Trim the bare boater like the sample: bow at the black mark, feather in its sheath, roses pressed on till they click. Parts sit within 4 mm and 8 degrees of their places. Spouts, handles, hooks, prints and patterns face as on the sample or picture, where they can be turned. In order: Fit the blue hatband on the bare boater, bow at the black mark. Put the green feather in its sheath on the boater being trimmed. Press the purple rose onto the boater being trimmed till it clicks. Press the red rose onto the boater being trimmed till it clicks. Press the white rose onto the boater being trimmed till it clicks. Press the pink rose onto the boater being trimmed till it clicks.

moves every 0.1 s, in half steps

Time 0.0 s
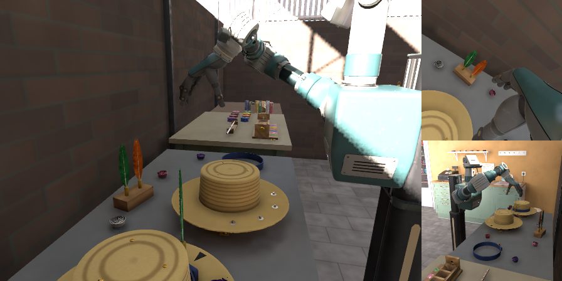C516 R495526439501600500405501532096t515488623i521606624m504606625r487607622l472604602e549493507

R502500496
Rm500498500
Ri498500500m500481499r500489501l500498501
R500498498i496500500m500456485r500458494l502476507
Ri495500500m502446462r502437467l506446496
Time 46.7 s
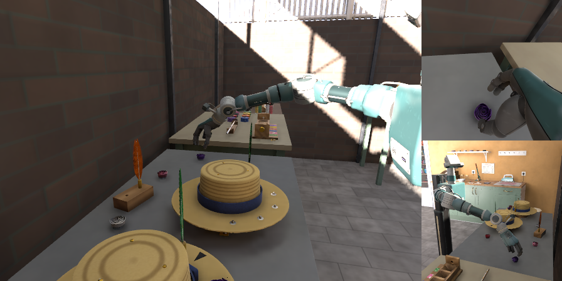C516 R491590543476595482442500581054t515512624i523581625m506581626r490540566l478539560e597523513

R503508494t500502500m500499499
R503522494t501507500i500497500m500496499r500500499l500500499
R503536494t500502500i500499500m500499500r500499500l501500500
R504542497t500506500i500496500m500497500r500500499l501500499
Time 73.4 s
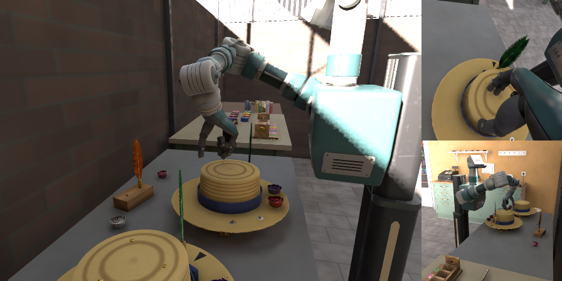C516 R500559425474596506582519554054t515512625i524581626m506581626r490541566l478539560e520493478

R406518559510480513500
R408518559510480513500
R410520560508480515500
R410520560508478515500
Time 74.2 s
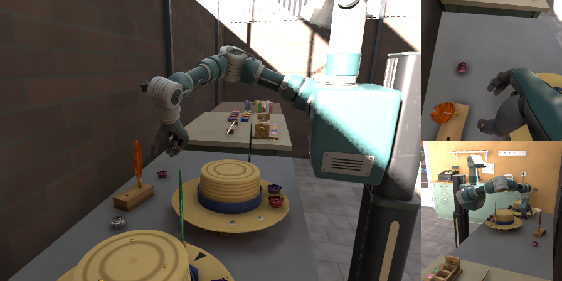C516 R462567449455589506560525576054t515512625i524581626m506581626r490541566l478539560e520499484

R456510527505488509500
R467508522503492508500
R480504512501496504500
R494502503502498502500
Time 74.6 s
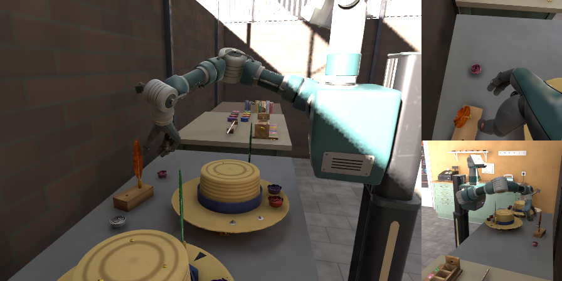C516 R456568454452587505555526579054t515512625i524581626m506581626r490541566l478539560e520500486

hold
hold
hold
hold
B498503500
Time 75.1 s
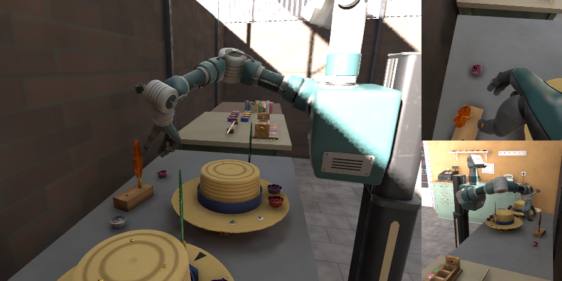C516 R456568454451587505554526580054t515512625i524581626m506581626r490541566l478539560e520500486

B495511500
B490523500
B485536501
B481546501
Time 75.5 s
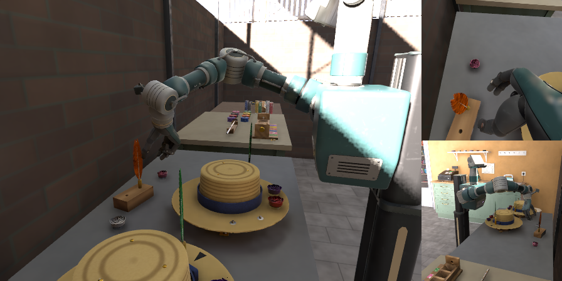C516 R457569445451587505554526580054t515513625i524581626m506581626r490541566l478539560e520500476

B478553501
B476557500
B475559500
B475558501
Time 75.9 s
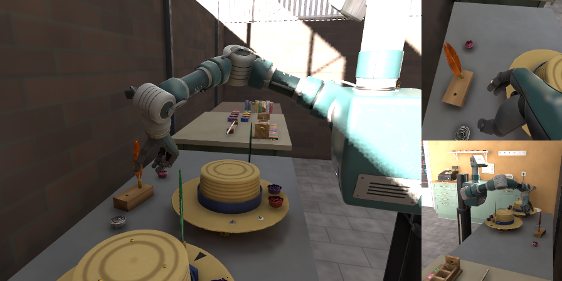C516 R458568418451587505554526580054t515513625i524581626m506581626r490541566l478539560e522500450

B477554501
B480548501
B484539500
B488529500
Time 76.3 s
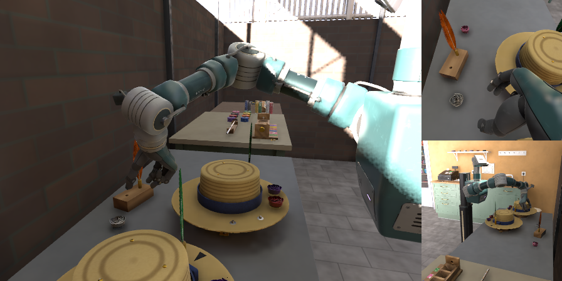C516 R460568394451587505554526580054t515512625i524581626m506581626r490541566l478539560e523500427

B493517500
hold
hold
R495504509502500498500 B500500500
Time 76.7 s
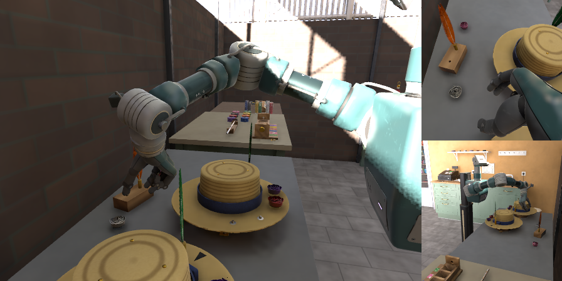C516 R460569390451587505554526580054t515513625i524581626m506581626r490541566l478539560e524500422

R486508512504498497500
R474518517507498495500
R460526527511496493500
R447538542515496492500
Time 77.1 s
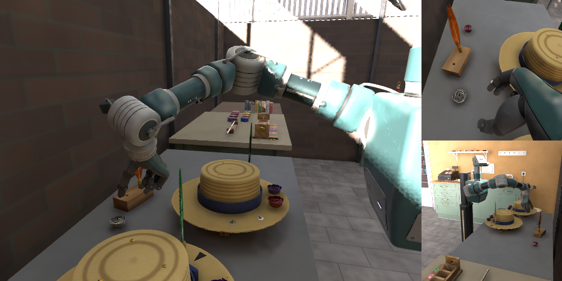C516 R454572394455589509554519582054t515512625i524581626m506581626r490541566l478539560e521504419

R440544547517496490500
R442546545517494490500
R447544542517494492500e474570465
R457542535515496494500e481572472
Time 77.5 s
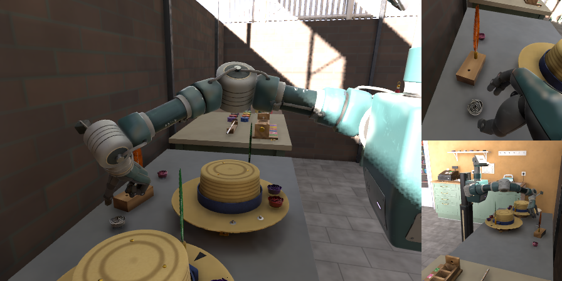C516 R442582405461590518551505586054t515512625i524581626m506581626r490541566l478539560e516515412

R473542527511496495500e485564478
R484532514508496499500e494546487
R495522505e495532493
R500510500e498518498
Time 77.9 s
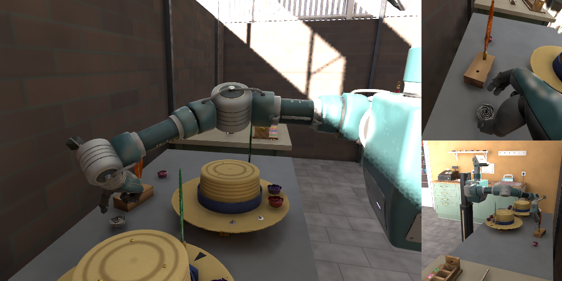C516 R437589409463590522549499587054t515512625i524581626m506581626r490541566l478539560e514525409

hold
hold
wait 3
R502496498
hold
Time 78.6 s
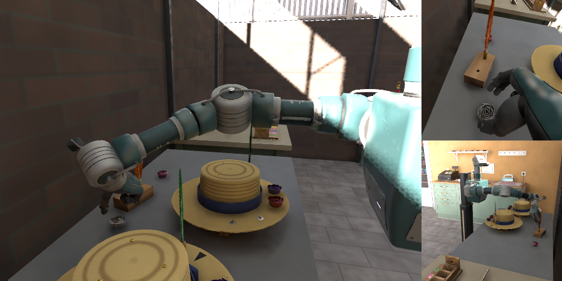C516 R437590409462590522549499587054t515512625i524581626m506581626r490541566l478539560e515525409

hold
hold
R502510496t500501500i500499500m500499500
R502522496t500506499i499497500m500496499r500500499l500500499e500526498
R502534498t500502500i500498500m500497500r500499500l501500500
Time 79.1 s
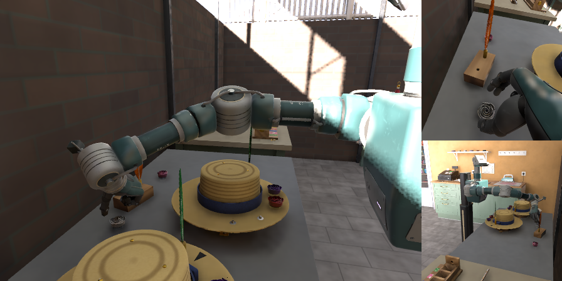C516 R437592409462590522549499587051t515514625i524580626m506580626r490541566l478539560e514527409

R502540500t500503500i500498500m500497500
R502536498t500499500m501500500e500542496
R502528496e502542498
R502522500e504530499
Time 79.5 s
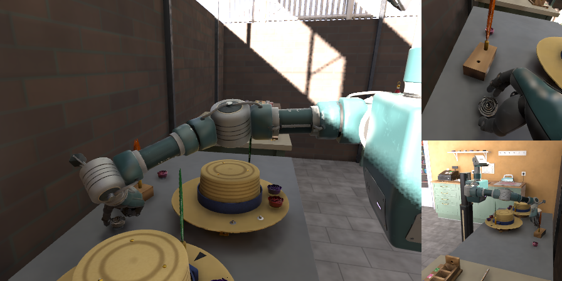C516 R437599409462590522549499587048t515516624i524578626m507578626r490540566l479539560e515535409

R502516500t500503500i500497500m500497500e502520496
R502510498t500509500i500491500m500491500e500520496
R502504498t500512500i500488500m500488500e502518498
R502500498t500511500i500488500m500488500e502506498
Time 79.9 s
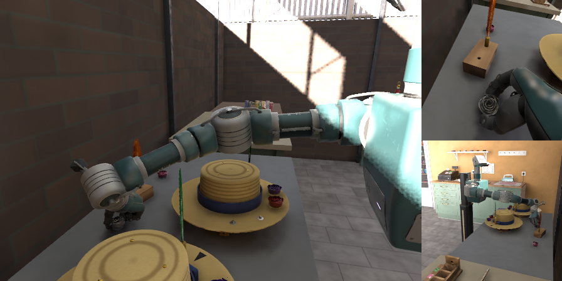C516 R437602409462590522549499587036t515520625i524571626m507572626r490540566l479539560e515539409

Rt500503499i500499499m499499499e500500496
Rt501509498i499498499m499498498r500501498l500501498
Rt501515496i499496498m499496497r500500497l500500497
R502498498t501515497i499494499m500494498r500500497
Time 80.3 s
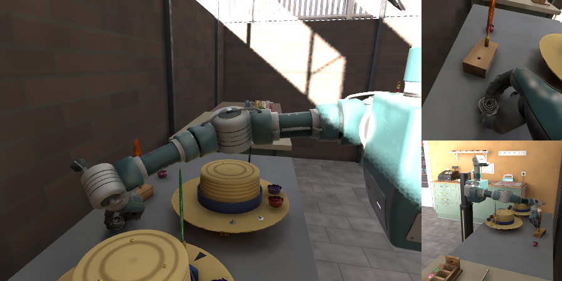C516 R437602409462590522549499587033t515522624i524570626m506571625r490540564l479539558e515538409

R502486498t501515497i499491498m500492498r500500497l501500497e500504500
R502472498r500500497e503504506
R506460497500502498500r500500497l501501498e503500506
R513450494500506496500r500500497l500500498e498494500
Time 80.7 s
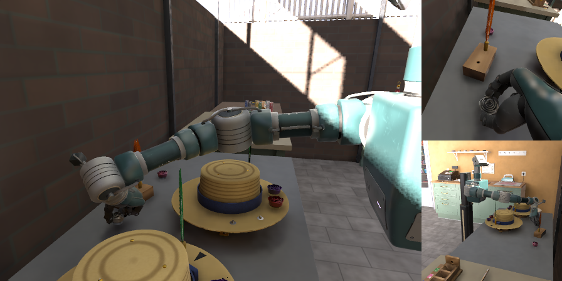C516 R438597409463590522550499587030t515524624i524569625m506569625r490540561l479539555e515538411

R528438485501512492500e495482495
R543430477502518486500t500513497r500501497l500500498e495468489
R552426470502522482500
R558428467500522480500
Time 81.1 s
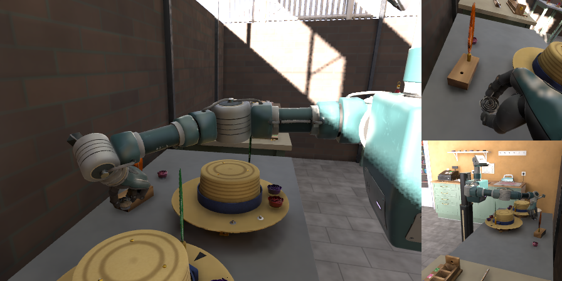C516 R446583405474593527559493580028t515525624i524568625m506568625r490541557l479540552e514531410

R568432468498522482500t501512497r499501499l500501499e505378474
R580438470496522487500e514382488
R590452469493520493500e522410515
R596464469492516499500r500502499l500501499e528426532
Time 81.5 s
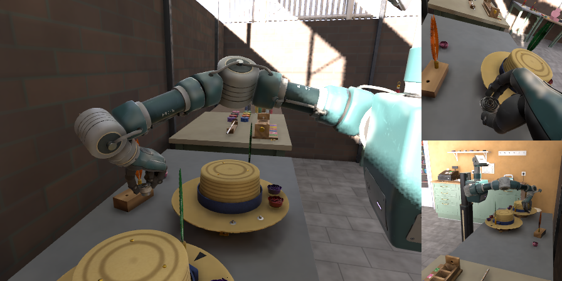C516 R462571398486595528570489571027t515526624i524568625m506568625r490541557l479541552e517508409

R600474470491512505500e534422532
R605482468491510509500t502512498i499492499m500493498e538428535
R609490469491510511500e539446541
R608498471490508513500e537460543
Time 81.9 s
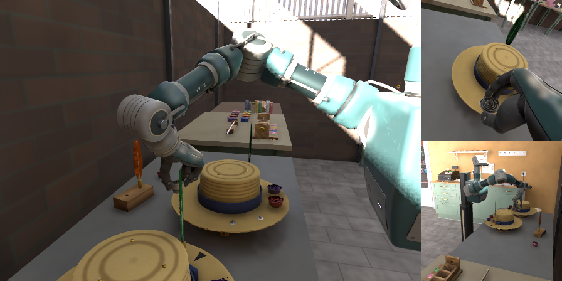C516 R484567392482596523575498566026t515526624i523567626m507567625r490543556l478541551e525493417

R608500473492508515500
R610502475494508513500
R609506479499508512500
R610510487503510510500
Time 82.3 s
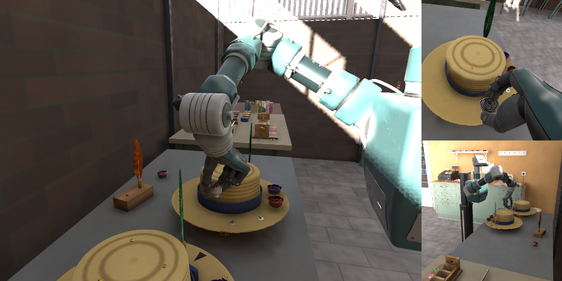C516 R507567388472594521578509562026t515526624i523566626m507567625r490543556l478541551e532486424

R605516501509512505500e509496511
R597522514514514498500e500504504
R580530520517514494500
R562534520515512494500
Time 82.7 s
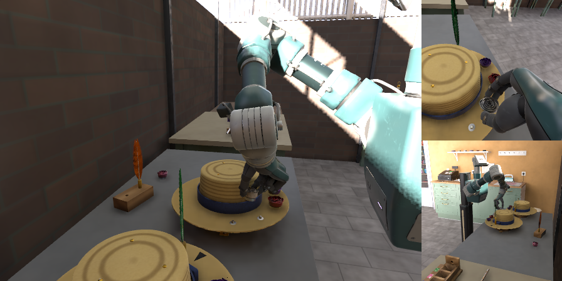C516 R527571391473591532583504556026t515526624i523566626m507567625r490543556l478541551e533485424

R539530513511510495500
R521526507504506497500
R510516501502504498500
hold
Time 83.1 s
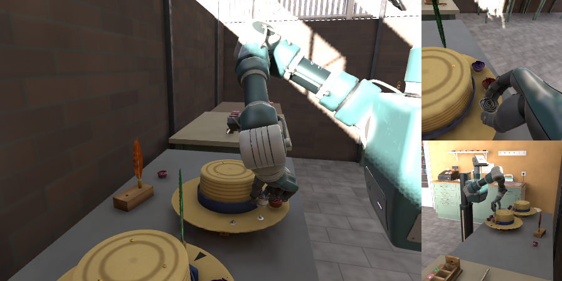C516 R532576393477590538585500552025t515526624i523566626m507567625r490543556l478541551e530488423

hold
R500512496502500498500
R499524496502500496500t502519494i499490497m499492497
R499530494t502522493i499489497m499490497
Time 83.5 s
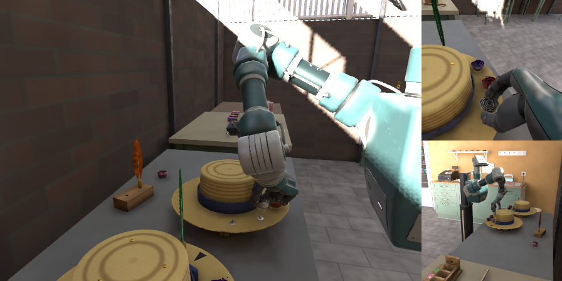C516 R532579393478590539585498552025t515526624i523566626m507567625r490543556l478541551e528490421

R500528496t502524492i499487496m499488496
R502522496500498500500
R502516498t502518495i499490497m500491497
R502516498t502518495
